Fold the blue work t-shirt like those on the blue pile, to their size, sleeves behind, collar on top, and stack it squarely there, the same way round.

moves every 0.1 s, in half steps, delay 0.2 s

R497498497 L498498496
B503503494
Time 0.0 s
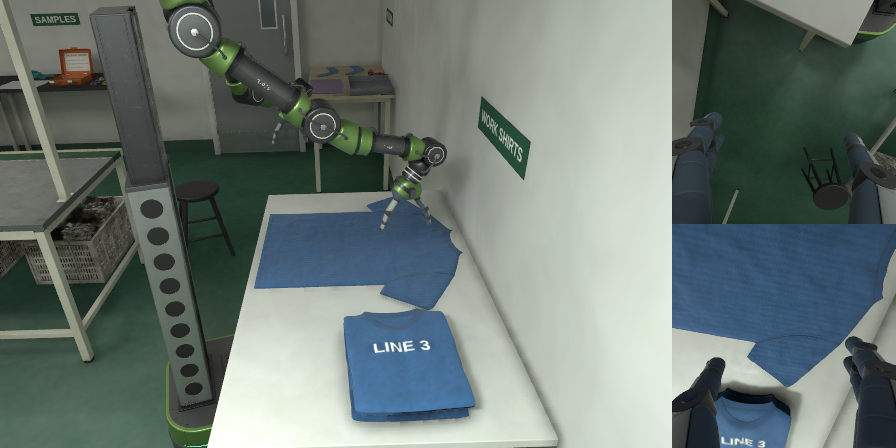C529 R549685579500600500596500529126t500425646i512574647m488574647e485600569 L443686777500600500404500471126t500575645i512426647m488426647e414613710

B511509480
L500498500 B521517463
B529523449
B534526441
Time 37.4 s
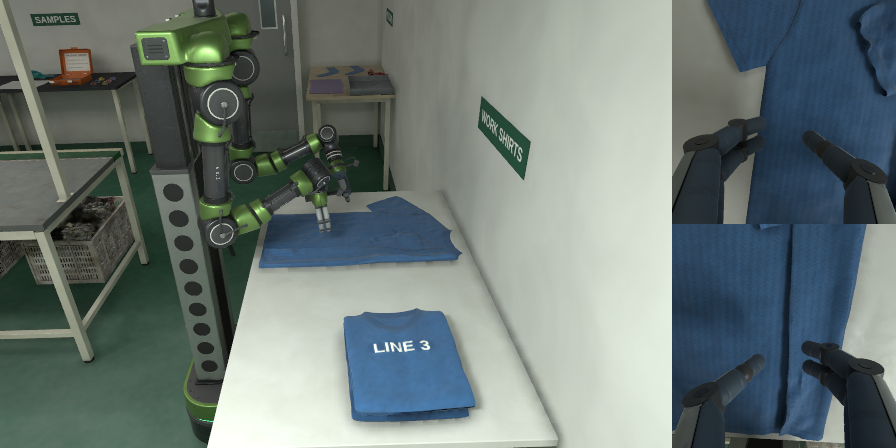C529 R482707617511599500519498402039t500471646i512527646m488527646e406676562 L507707676527596500507498400040t500529645i512472646m488472646e409677678

R422502536500496504500 L578480550503502492500
R422502547502496504500 L577478553501502493500
R424502555502496504500 L575476553501502493500
R424502566502496504500 L574476556501502493500
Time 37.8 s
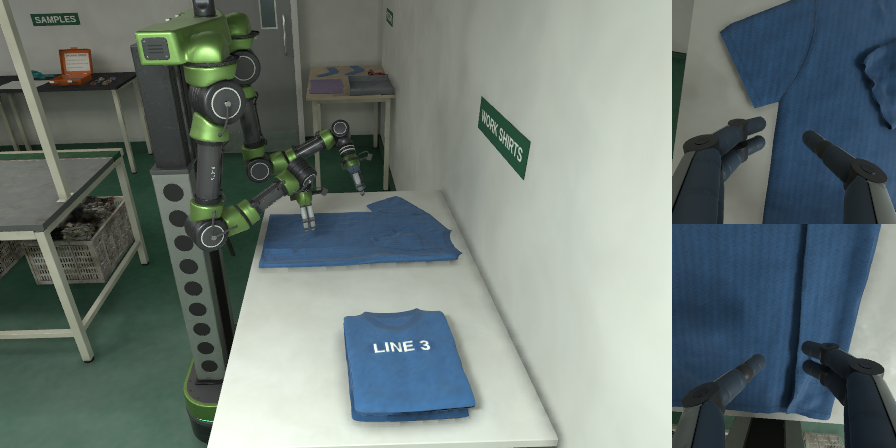C529 R468707621509600500522498402039t500471646i512527646m488527646e400674555 L521704685531595501506499400040t500529645i512472646m488472646e423677681

R425504572499496503500 L572474557501504493500
R427504580500496504500 L572474557503504492500
R428504588500496504500 L571472558503502492500
R432504591502496504500 L568472557501502493500
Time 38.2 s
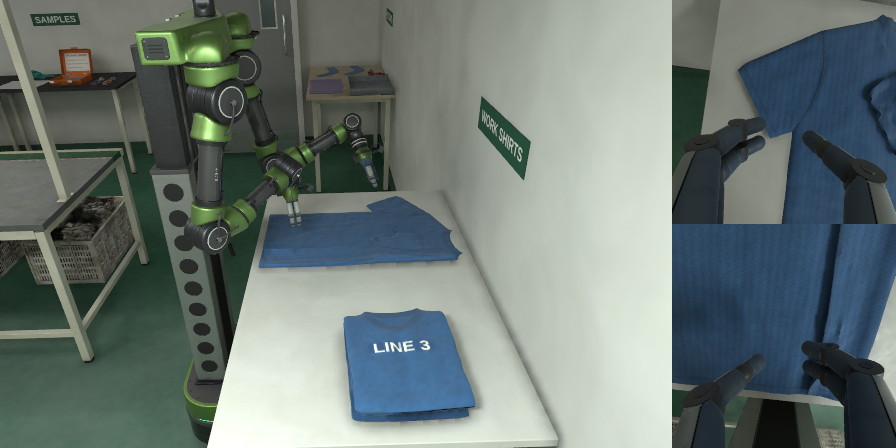C529 R456708632507600500524498403039t500471646i512527646m488527646e404674550 L534700694535594500504499400040t500529645i512472646m488472646e436675686

R435506589502496504500 L564472554501502493500
R444506579502496504500 L553476548
R457504564 L541480536502502495500
R470502545501498502500 L526486523
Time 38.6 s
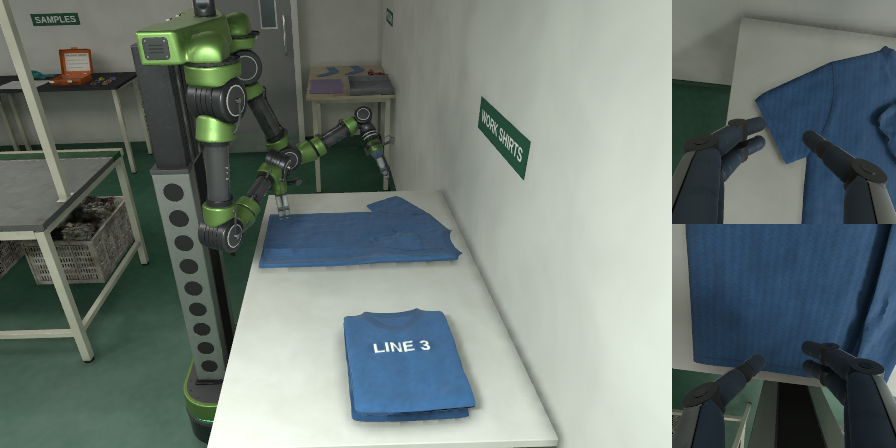C529 R444709647505600499526498404039t500471646i512527646m488527646e413676554 L547696704538592500503499400040t500529645i512472646m488472646e448671692

L514490511
hold
hold
hold
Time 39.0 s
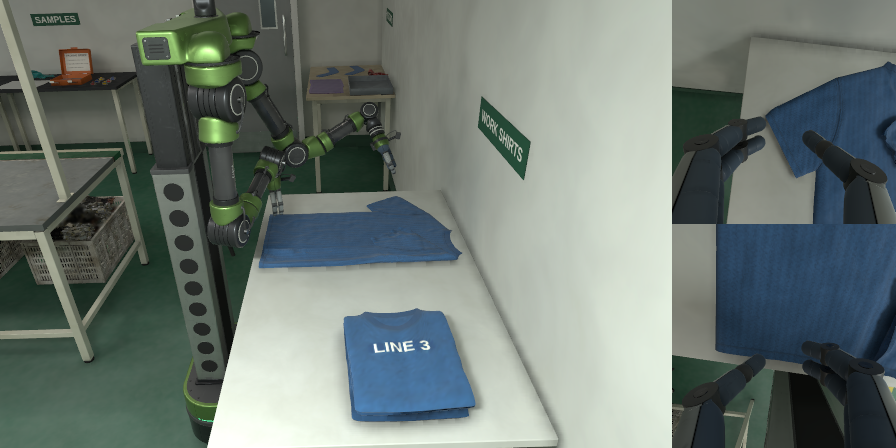C529 R438709656504600499528498404039t500471646i512527646m488527646e416677560 L553694710540591501502500400040t500529645i512472646m488472646e454668695

hold
hold
R496504511 L499512498500500504500
R491510524 L503526497500500509500
R486518542 L506546495500500515500
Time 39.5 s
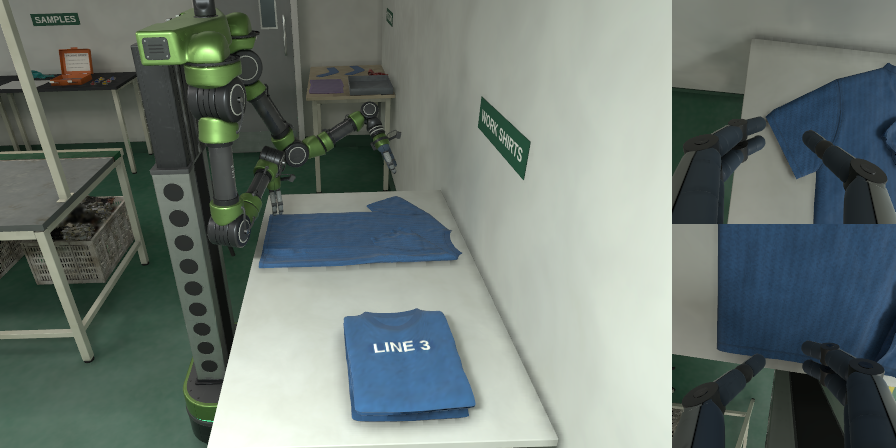C529 R438709656504600500528499404039t500471646i512527646m488527646e416677560 L553693710541591501502500400040t500529645i512472646m488472646e454668695

R485524553501500502500 L509558496500500520500
R483526558 L509564496500500524500
R482526557 L511564495499500527500
R484526551501500502500 L508562494499500527500
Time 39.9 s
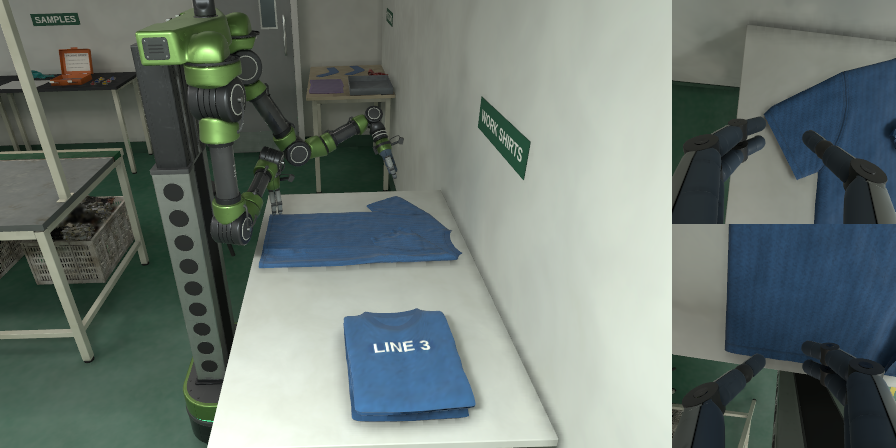C529 R437712662504600500528499404039t500471646i512527646m488527646e418677565 L554700709533594501502500400040t500529645i512472646m488472646e457667695

R484526547502500504500 L508556494501500526500
R486526537 L506552495500500524500
R490524531501500502500 L506548495500500524500
R492524521501500502500 L505544496500500524500
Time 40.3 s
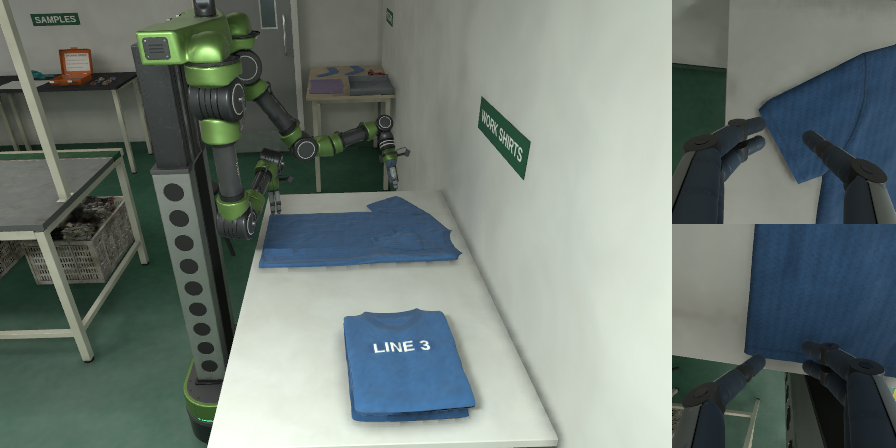C529 R434717672502600500528499404039t500471646i512527646m488527646e420677572 L555712709518598500502500400040t500529645i512472646m488472646e464663697

R495522513 L503540497499500522500
R495524504 L501534497500500515500
R496522502 L499532498
R497522499 L497528499
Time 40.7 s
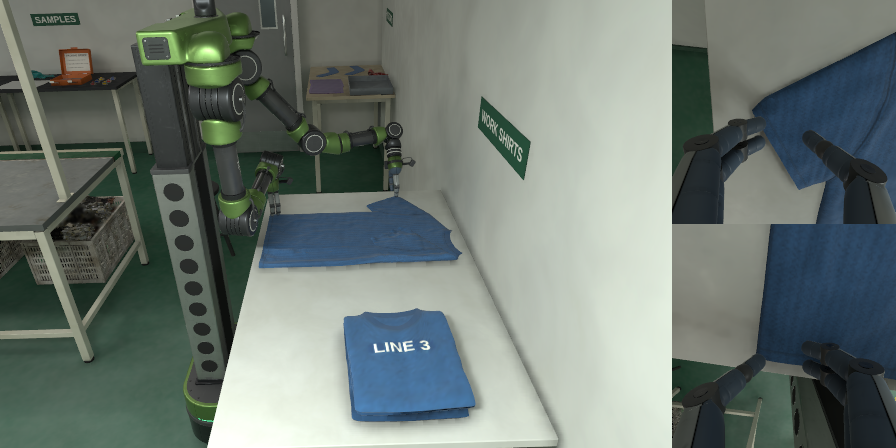C529 R433721677501600500528499404039t500471646i512527646m488527646e420677576 L556720708503600500502500400040t500529645i512472646m488472646e472657698

R499520498 L497526499
R499520498 L497522499
R498518496 L499518498
R499514498 L499512498
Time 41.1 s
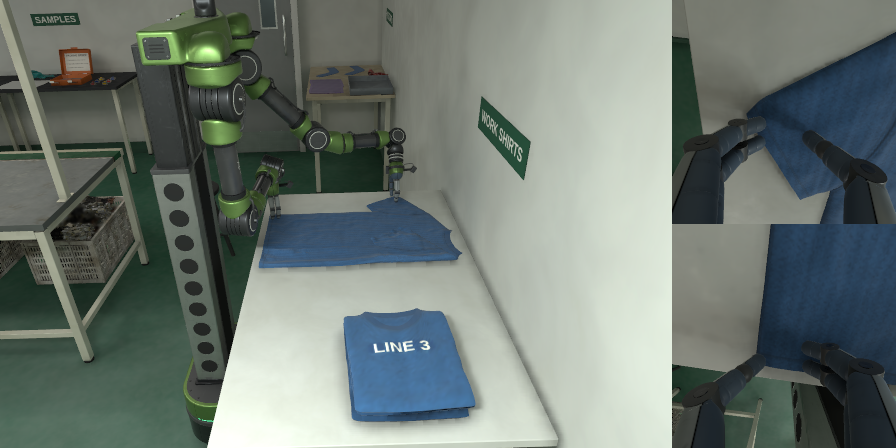C529 R433725677501600500528500404039t500471646i512527646m488527646e420677576 L556725708500600500502500400040t500529645i512472646m488472646e475655699

R499510498 L499506498
hold
L497502499
R499502498m500501501
